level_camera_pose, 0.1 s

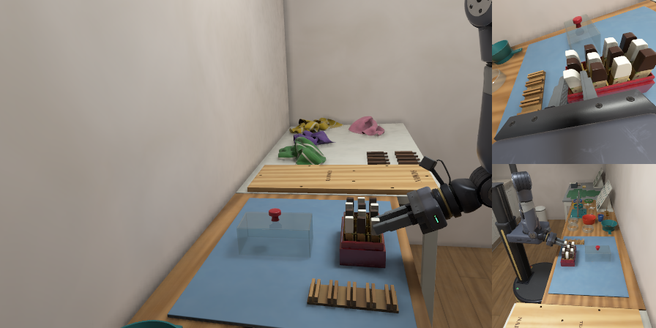R 254 367 745, -88 40 24, 26 -1 97, 26. Base. Camera 463, -2 27 96, 100 8 0
R564592436412540524526499597026 B500500500

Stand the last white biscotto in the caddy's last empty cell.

R563592436412540524526499597030
